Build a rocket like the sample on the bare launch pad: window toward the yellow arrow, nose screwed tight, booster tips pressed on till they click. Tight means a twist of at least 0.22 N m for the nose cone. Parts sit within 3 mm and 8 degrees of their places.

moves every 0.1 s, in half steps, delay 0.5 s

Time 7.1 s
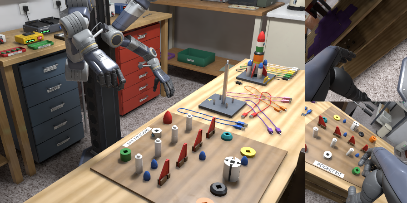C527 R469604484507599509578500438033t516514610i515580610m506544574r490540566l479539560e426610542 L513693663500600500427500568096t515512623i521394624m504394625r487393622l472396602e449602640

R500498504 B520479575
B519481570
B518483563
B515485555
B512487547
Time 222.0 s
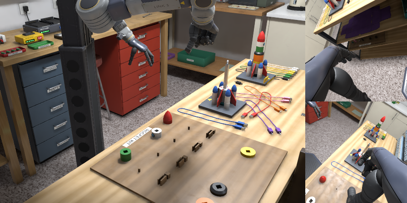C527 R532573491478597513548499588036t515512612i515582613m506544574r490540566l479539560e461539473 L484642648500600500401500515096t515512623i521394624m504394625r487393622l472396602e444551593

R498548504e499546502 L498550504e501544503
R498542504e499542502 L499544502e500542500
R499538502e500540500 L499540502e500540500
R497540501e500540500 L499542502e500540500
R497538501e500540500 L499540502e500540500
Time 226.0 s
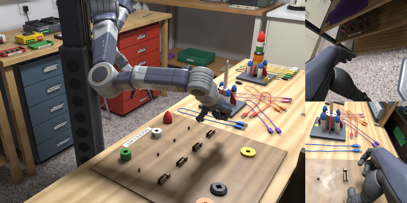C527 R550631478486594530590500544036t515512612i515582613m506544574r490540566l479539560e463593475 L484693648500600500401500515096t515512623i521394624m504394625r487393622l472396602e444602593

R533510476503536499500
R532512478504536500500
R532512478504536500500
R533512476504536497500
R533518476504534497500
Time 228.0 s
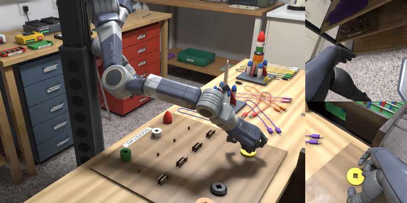C527 R577646460514591540593501464036t515512612i515582613m506544574r490540566l479539560e474596479 L484693648500600500401500515096t515512623i521394624m504394625r487393622l472396602e444602593

hold
hold
hold
hold
R499502502t501508495i501491495
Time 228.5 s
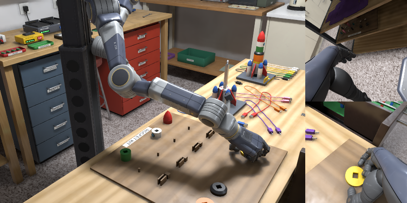C527 R579653459515591539593500463036t515512612i516582613m506544574r490540566l479539560e477597481 L484693648500600500401500515096t515512623i521394624m504394625r487393622l472396602e444602593

Rt500502500i500498500
Rt500503500i500497500m500500497r500500497l500500498
Rt500501500i500499500
Ri500499499m500500497r500500497l501500497
Rm500500497r500500497
Rm500500497r500500497l501501498
R498494504m500500497l500501498
R498478504m500500497r500501498e494492490
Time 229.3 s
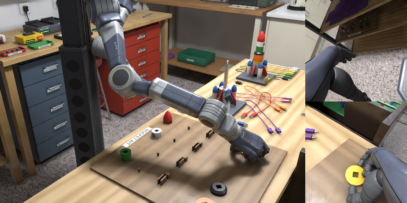C527 R579653459515591539593500463030t516516610i516578611m506544574r490540566l479539559e477597481 L484693648500600500401500515096t515512623i521394624m504394625r487393622l472396602e444602593

R498458508500498500500l500501498e490488484
R501436523500492500500e490486484
R504422545500484500500r499501499e493484483
R504426565500474500500e500484487
R504436579500470500500e508486493
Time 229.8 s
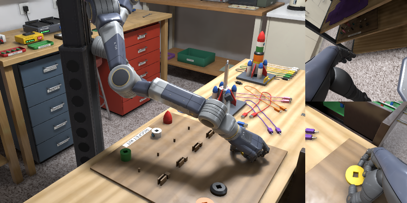C527 R579653459515591539593500463029t516517609i516577610m506544568r490540561l479540555e477597481 L484693648500600500401500515096t515512623i521394624m504394625r487393622l472396602e444602593

R506444589502468501500e515486497
R507446591502466501500e522484498
R507446591500466500500e526484498
R507446591501466498500e532482499
R506446589503466499500e536478501
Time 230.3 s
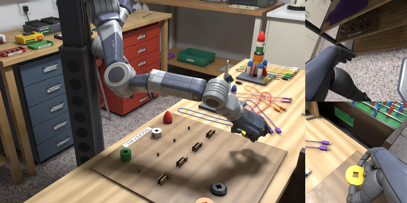C527 R579637468511591540597500474029t516517609i516577610m506544566r490542559l479541553e475593477 L484693648500600500401500515096t515512623i521394624m504394625r487393622l472396602e444602593

R506444589502466501500
R507444591500466500500
R507446591500468500500
R506448589500468500500
R505450581500470500500e549468514
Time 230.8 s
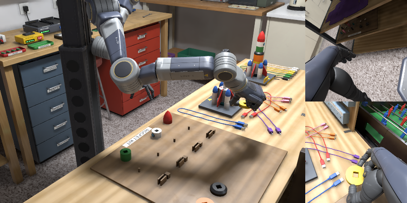C527 R581623492498591542600500505029t516517609i516577610m506544566r490542559l479541553e480589476 L484693648500600500401500515096t515512623i521394624m504394625r487393622l472396602e444602593

R503462564500476500500e539472511
R502474544502484501500t499500500e526482511
R500486522
hold
hold
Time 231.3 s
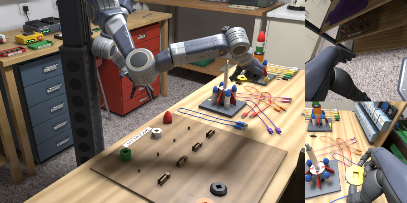C527 R583608515485591539593500536029t516517609i516577610m506544566r490542559l479541553e493582479 L484693648500600500401500515096t515512623i521394624m504394625r487393622l472396602e444602593

Rt501501500
hold
hold
R497490519498494499500
R497480537498486499500
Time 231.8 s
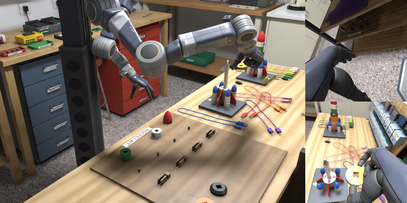C527 R584602525479590537588501548029t515517609i516577610m506544566r490542559l479541553e499578481 L484693648500600500401500515096t515512623i521394624m504394625r487393622l472396602e444602593

R495474554500480500500
R492474563500478500500
R488490553500484500500
R487508534
R489510517
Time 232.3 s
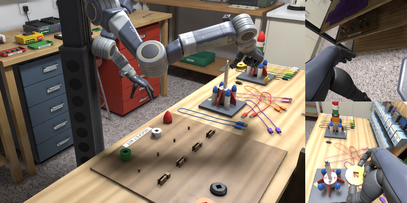C527 R583601528479591536586500550029t516517609i516577610m506544566r490542559l479541553e500578481 L484693648500600500401500515096t515512623i521394624m504394625r487393622l472396602e444602593

hold
hold
Rt499500500
hold
hold
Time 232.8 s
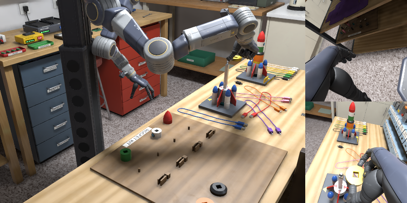C527 R581599540474591533579501561029t516517609i516577610m506544566r490542559l479541553e505577485 L484693648500600500401500515096t515512623i521394624m504394625r487393622l472396602e444602593

R485500517502498501500e494502495
R472504533t501501500
R472512533502500501500
R481520524
R489526512
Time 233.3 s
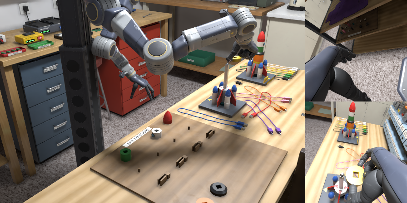C527 R581599540474591533579501561029t515517609i516577610m506544566r490542559l479541553e504577485 L484693648500600500401500515096t515512623i521394624m504394625r487393622l472396602e444602593

R495526504
R497522501
R497520501
R499528502
R499540502
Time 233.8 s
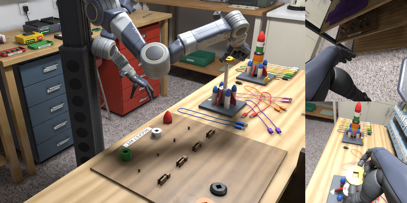C527 R576603546473590534579500561029t516517609i516577610m506544566r490542559l479541553e502580485 L484693648500600500401500515096t515512623i521394624m504394625r487393622l472396602e444602593

R499550502498500499500
R497554501e490518506
R496556503498500499500e490518506
R497556501e489520508
R499554502498500499500
